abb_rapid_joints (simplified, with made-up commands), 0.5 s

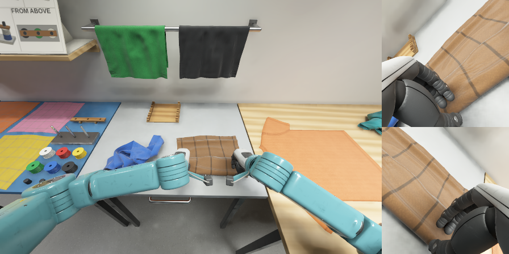R joints 33 38 -46 129 12 -91 57, 454 -167 790, 2 0 -100, 100 -2 2, 20, tips 15 29 124, 21 64 125, 4 65 125. L joints 57 19 -75 115 13 -98 77, 455 25 790, 2 0 -100, -100 1 -2, 20, tips 15 -29 124, 21 -64 125, 4 -63 125. Torso joints 234. Base. Head 0 45. Camera 180 0 1290, 71 0 -71, 0 -100 0
T_ROB_R: MoveAbsJ [33.1,37.5,-46.1,128.9,11.8,-90.6,56.5], v10, fine, tool0;
T_ROB_R: g_MoveTo 19.9;
T_ROB_R: Set_thumb [15.4,29.5,124.0];
T_ROB_R: Set_index [21.1,64.2,125.4];
T_ROB_R: Set_middle [3.9,64.7,125.1];
T_ROB_L: MoveAbsJ [56.7,19.0,-75.1,115.4,12.5,-98.4,77.2], v10, fine, tool0;
T_ROB_L: g_MoveTo 19.7;
T_ROB_L: Set_thumb [15.3,-28.8,124.4];
T_ROB_L: Set_index [21.0,-64.0,125.4];
T_ROB_L: Set_middle [4.1,-63.1,125.1];
Set_torso [233.6];
Set_base [0.0,0.0,0.0];
Set_head [0.1,45.0];

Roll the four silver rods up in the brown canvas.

T_ROB_R: MoveAbsJ [34.7,36.6,-45.5,125.9,12.9,-89.4,55.2], v40, fine, tool0;
T_ROB_R: g_MoveTo 19.7;
T_ROB_R: Set_thumb [15.3,29.8,123.7];
T_ROB_R: Set_index [21.1,64.1,125.3];
T_ROB_R: Set_middle [4.0,64.9,125.2];
T_ROB_L: MoveAbsJ [58.2,18.9,-74.7,112.6,14.0,-96.2,76.5], v40, fine, tool0;
T_ROB_L: g_MoveTo 20.5;
T_ROB_L: Set_thumb [15.2,-28.8,124.4];
T_ROB_L: Set_index [20.7,-63.7,125.0];
T_ROB_L: Set_middle [4.4,-64.5,125.2];
Set_head [0.1,44.9];
